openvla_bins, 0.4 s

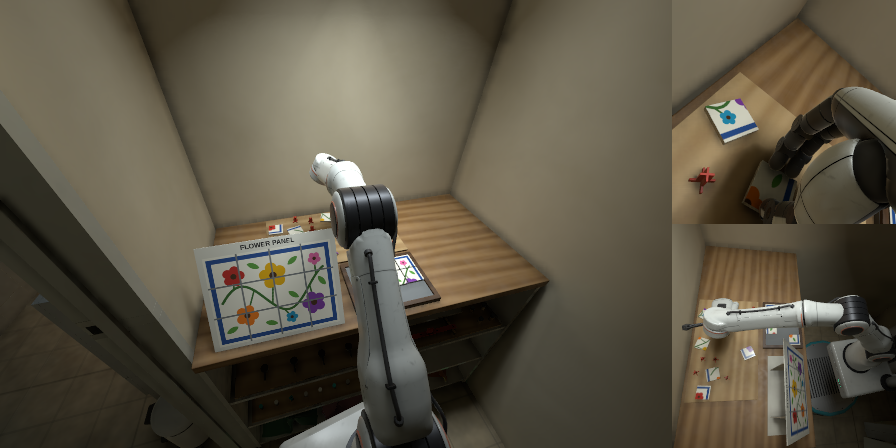R 85 -10 1009, 0 78 62, 95 -20 25, 34, tips 21 39 176, 33 92 177, 9 96 178, -14 57 89, -30 56 81. Base. Camera 1517, 0 -78 -62

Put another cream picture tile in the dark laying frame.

129 126 126 128 128 128 35 128 128 128 128 128 128 128 128 128 128 129 124 128 129 125 128 128 128
